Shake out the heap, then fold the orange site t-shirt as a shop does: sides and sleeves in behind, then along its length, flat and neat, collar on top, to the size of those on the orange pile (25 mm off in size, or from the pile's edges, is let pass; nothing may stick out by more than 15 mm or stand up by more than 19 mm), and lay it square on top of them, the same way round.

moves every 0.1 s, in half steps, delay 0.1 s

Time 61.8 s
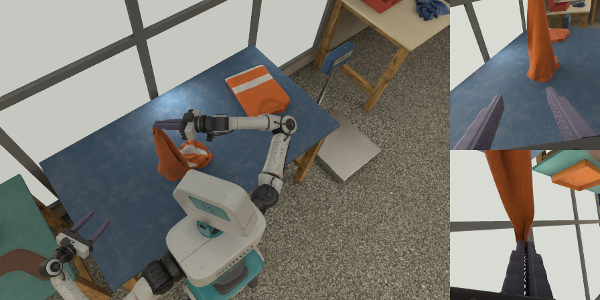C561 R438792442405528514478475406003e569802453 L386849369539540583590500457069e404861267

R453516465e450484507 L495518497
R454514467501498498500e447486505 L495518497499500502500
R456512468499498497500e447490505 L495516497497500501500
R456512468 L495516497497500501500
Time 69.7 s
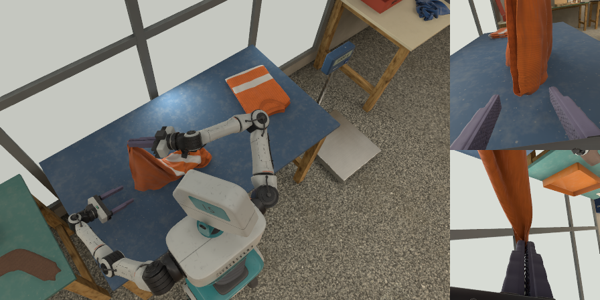C561 R417798427406531513479476405003e543798455 L394905418571529564567500426078e400868326

L522510522
L533514530
L537516532
L538516535
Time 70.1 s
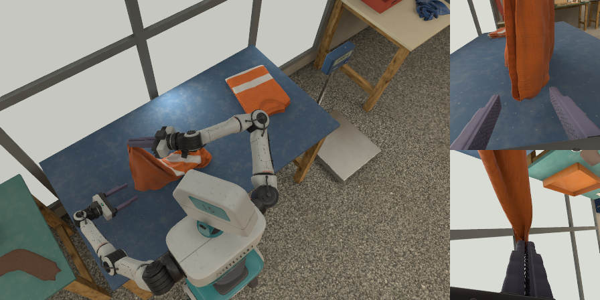C561 R417798427406531513479476405003e543798455 L400908424571529564567500426078e403870329

L536516534
L532514529
L526512524
L515506513
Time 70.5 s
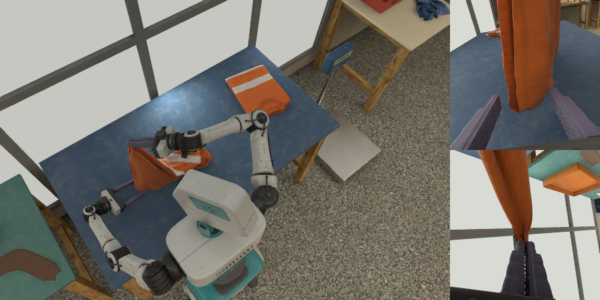C561 R417798427406531513479476405003e543798455 L407911430571529564567500426078e407871332

hold
hold
L498500499498500499480
L500500500
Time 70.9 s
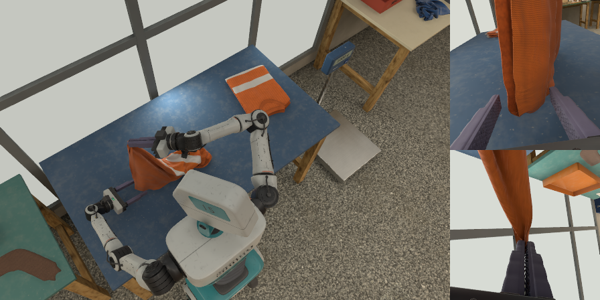C561 R417798427406531513479476405003e543798455 L408911430571529564567500426078e407871332

L500500500500500500500
hold
hold
hold
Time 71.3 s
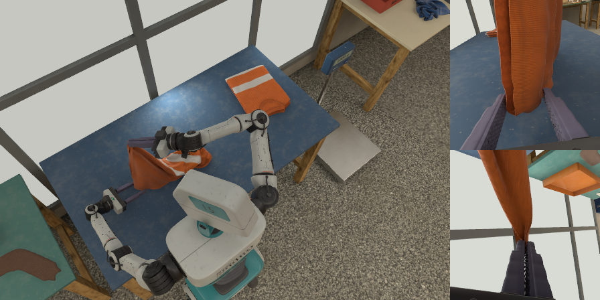C561 R417798427406531513479476405003e543798455 L408911430571529564567500426058e407871332

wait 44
L500500500500500500490
L500500500500500500490
L500500500500500500490
L500500500500500500490
L500500500500500500490
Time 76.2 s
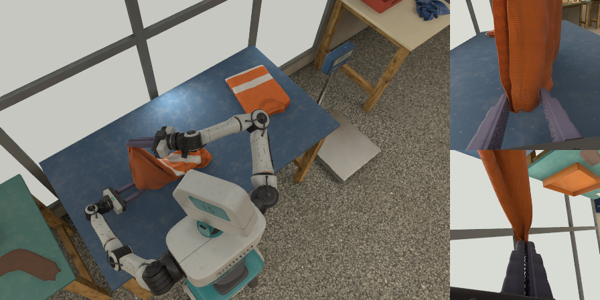C561 R417798427406531513479476405003e543798455 L408911430571529564567500426048e407871332

hold
hold
hold
L500500500500500500490
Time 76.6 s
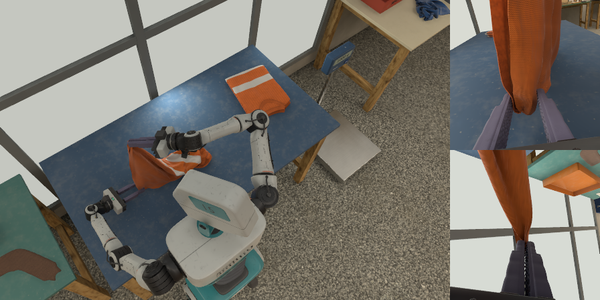C561 R417798427406531513479476405003e543798455 L408911430571529564567500426038e407871332

L500500500500500500490
L500500500500500500490
hold
hold
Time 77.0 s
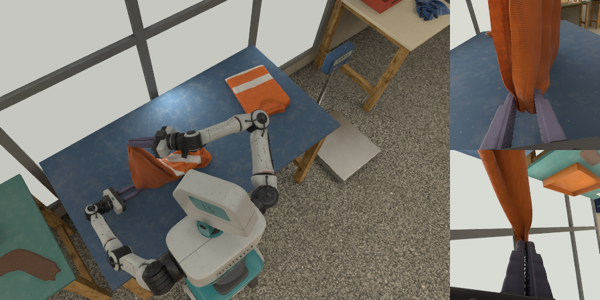C561 R417798427406531513479476405003e543798455 L408911430571529564567500426018e407871332

hold
L500500500500500500491
L500500500500500500491
L500500500500500500495
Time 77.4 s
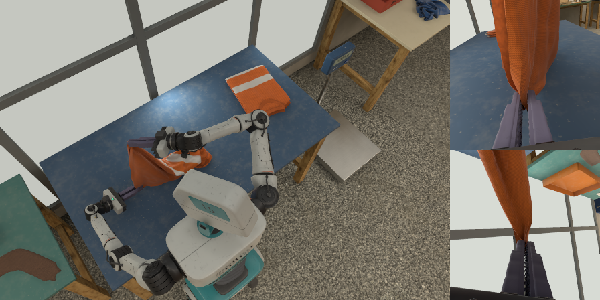C561 R417798427406531513479476405003e543798455 L408911430571529564567500426009e407871332

L500500500500500500495
L500500500500500500495
hold
hold
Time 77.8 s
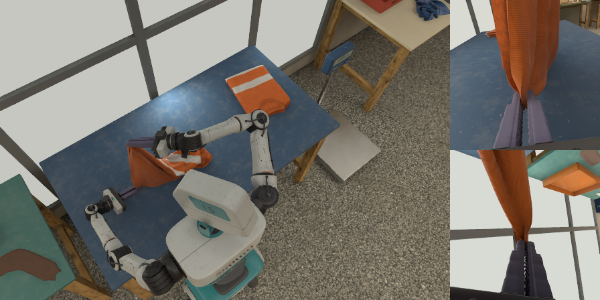C561 R417798427406531513479476405003e543798455 L408911430571529564567500426004e407871332

hold
hold
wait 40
R500498500 L500496500
R504492505496502503500 L498484499500498504500
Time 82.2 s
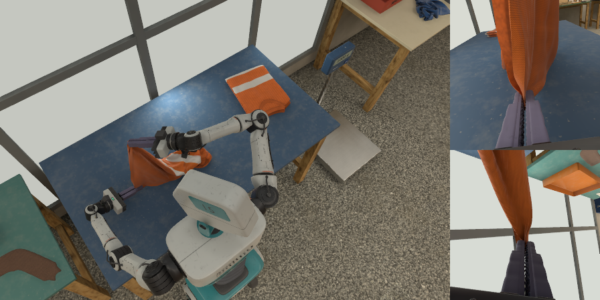C561 R417798427406531513479476405003e543798455 L408911430571529564567500426004e407871332

R509486509494506503500 L496472500502496508500e505518471
R509484512493506505500 L494464499503494511500e504518468
R509482512494506506500 L492460498503494511500
R510482515492508507500 L492456498503494511500
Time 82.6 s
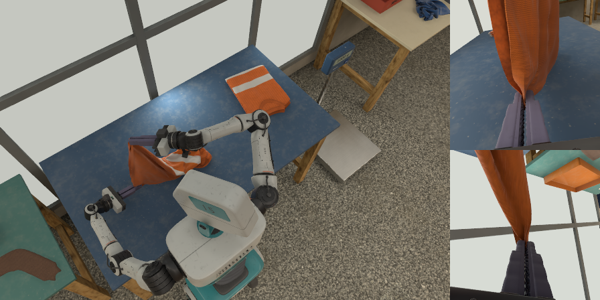C561 R418795429405529515477471407003e545798455 L407905430567533567569505428004e407874325

R512482516492508507500 L492454498503494511500
R513480519492508507500 L492450498503494511500
R514478519491508509500 L489446499504492514500
R514478519491508509500 L490444497504492514500
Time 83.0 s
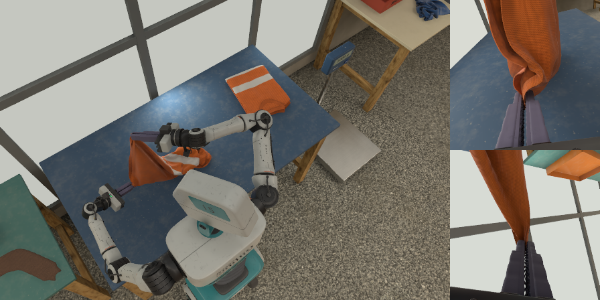C561 R421791433405525519473464411003e547799455 L405894430560538571572513432004e405874319

R514478519489510508500 L490442497504492514500
R514476519488510509500 L489440499505492516500
R516474520490510510500 L489438499504492518500e487492486
R517474523488510509500 L489434499505490516500e488490489
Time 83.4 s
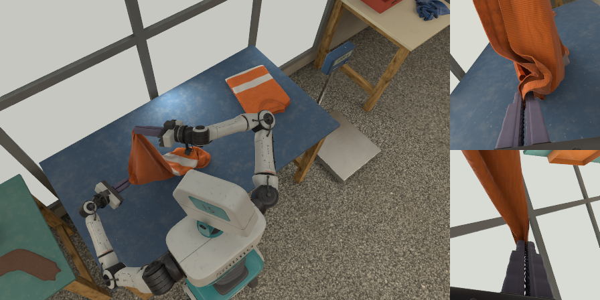C561 R424786437405520524470455416003e550799455 L402881429550543575574524437004e402873314

R517472523488510509500 L488432498505490516500e485486489
R517472523488512509500 L486430497504490518500
R519472524487512511500 L486430497504490518500
R520472525487512511500 L488430498504490518500
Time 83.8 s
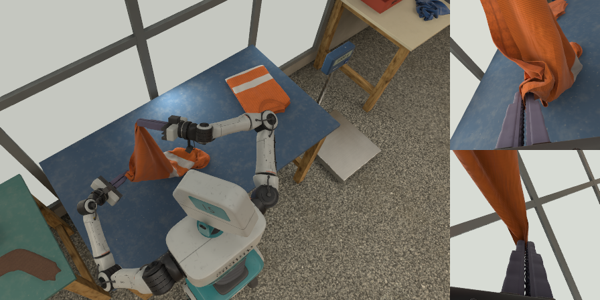C561 R428780442406516530466445423003e552799455 L400866429538546580575535444004e398869313

R520472525487512511500 L488426498505490519500
R518470526487512511500 L487424495505490519500
R518470526487512511500 L485424494505490519500e480472512
R519470527487512511500e513492498 L486424497504490521500
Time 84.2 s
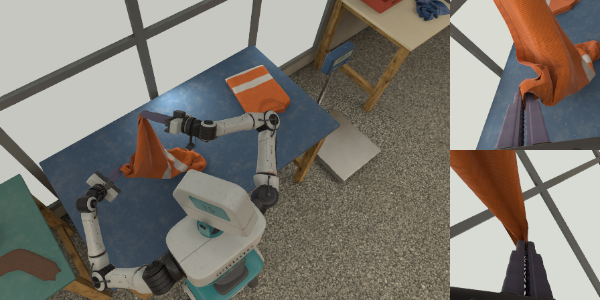C561 R432774448408512537465435433003e554799455 L397850428525548584573548451004e393862314

R521470528487512511500 L485422498504490521500
R522470526487512511500 L486420497504488521500
R520470525487512511500 L485420494504488521500
R521470528487512511500 L484420496505490519500
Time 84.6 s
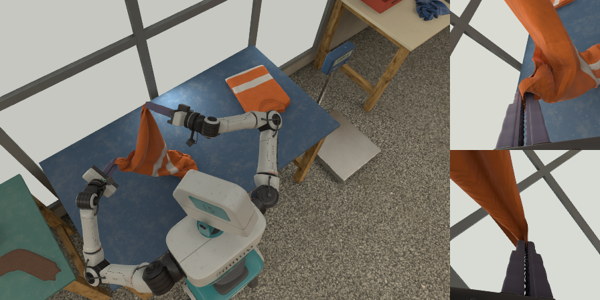C561 R437767454411508544465426443003e556797455 L393832427510548587568561459004e388853317

R521470528487512511500 L486420497505490519500
R521470528486512513500 L486420497504488521500e485452531
R522470526486512513500 L485418494504488521500e489452533
R522470526487514511500 L487418495504488521500
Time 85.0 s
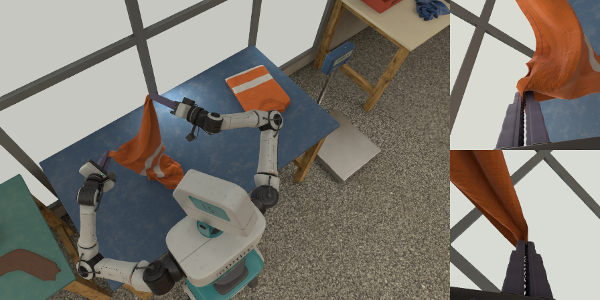C561 R442761460414506551467417454003e557796454 L390815426495546589561572466004e384843323

R520470525487514511500 L487420495504488521500
R520472525487512511500 L485420494504490521500
R520472525487512511500 L484420496504490521500
R522472526487512511500 L486422497504490521500
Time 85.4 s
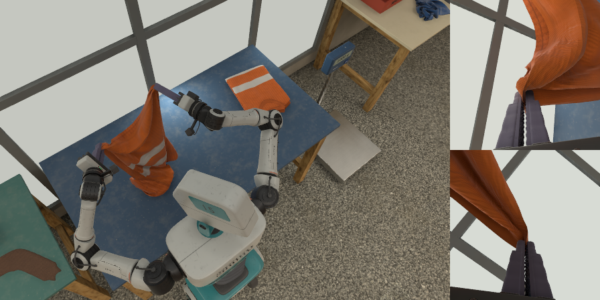C561 R446754465419504559471411466003e556794454 L387797425481541589551582474004e382830328

R520474525487512511500 L487422495505490519500
R520474525487510511500 L488424493505490519500
R519472524488510509500 L487424495505488519500
R519474524488512509500e497492498 L487426495504490518500e507452520
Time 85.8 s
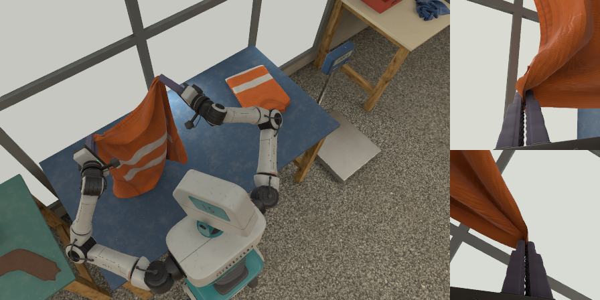C561 R451748471424504565476406477003e555792453 L384780424468534588540589480004e382818332

R520476522488512509500e496486495 L488428493504490518500
R520476522490510510500 L490430494504490518500
R518476521490510510500 L490430494506490517500
R518478521488510509500 L489434496505492516500
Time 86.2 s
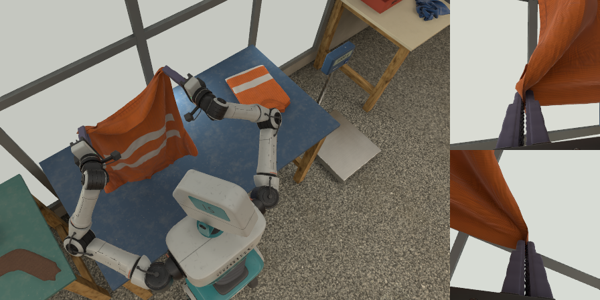C561 R455743476429505570481403488003e554789452 L381764423457527586529594485004e384808335

R517478519489510508500 L489436496505492516500
R515478518491510509500 L491438495505492516500
R515480518491510509500 L492442493503492515500
R515480518491508509500 L491444495504492514500
